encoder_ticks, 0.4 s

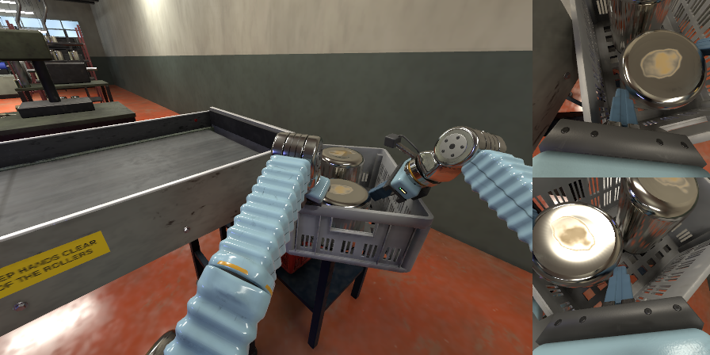R joints -15 -43 -36 95 -32 71 133, 226 -590 860, 62 -15 -77, 11 -96 27, 0. L joints -79 63 -29 31 18 68 167, 324 -440 858, 28 -56 -78, -95 -29 -13, 0. Torso joints 242. Head -40 29. Camera 40 -61 1173, 67 -57 -48, -65 -76 0
1882,1564,1635,3133,1688,2856,3564,0,1150,2770,1714,2396,2248,2826,3953,0,242,1591,2373

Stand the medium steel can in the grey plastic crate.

1884,1568,1634,3137,1691,2860,3568,0,1157,2777,1721,2383,2255,2838,3951,0,242,1591,2372
